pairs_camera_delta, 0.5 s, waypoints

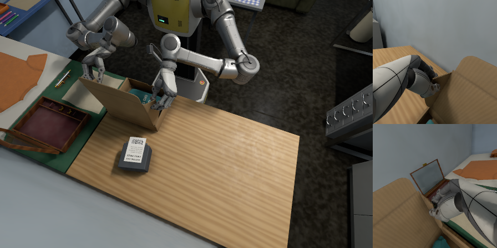R -379 -174 718, 7 96 25, -100 8 -4, 2, tips 17 44 134, 25 64 136, 6 60 134, -11 56 131. L -133 -79 678, -63 67 39, -58 -74 34, 0, tips 18 -46 133, 25 -62 135, 6 -61 135, -11 -61 131. Base. Camera 812, 1 -43 -90

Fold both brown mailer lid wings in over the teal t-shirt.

R: position x=+11 y=+0 z=+0 rotation rx=+0.1 ry=-1.4 rz=-2.7 grip=-2 thumb thumb_x=+0 thumb_y=-2 thumb_z=-1 index index_x=-1 index_y=+0 index_z=+0 middle middle_x=+0 middle_y=+1 middle_z=-1 ring ring_x=+0 ring_y=+2 ring_z=+0 | L: position x=-5 y=-7 z=+3 rotation rx=-0.4 ry=+0.3 rz=+1.6 grip=+1 thumb thumb_x=+0 thumb_y=+2 thumb_z=+0 index index_x=-1 index_y=+1 index_z=+0 middle middle_x=+0 middle_y=-1 middle_z=-1 ring ring_x=+0 ring_y=-2 ring_z=+0 | base forward=+0 left=+0 turn_left=+0.0
